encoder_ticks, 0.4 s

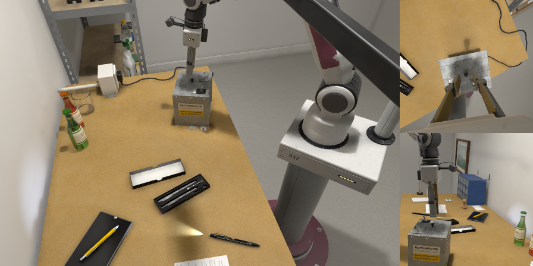R joints 86 23 98 0 52 -23, 58 -527 990, 1 -12 -99, -89 -45 5, 34. Camera 871 48 1629, -59 -39 -71, -54 84 -2
3025,2305,3166,2048,2643,1791,34

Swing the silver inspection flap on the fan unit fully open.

3023,2356,3159,2049,2637,1803,34
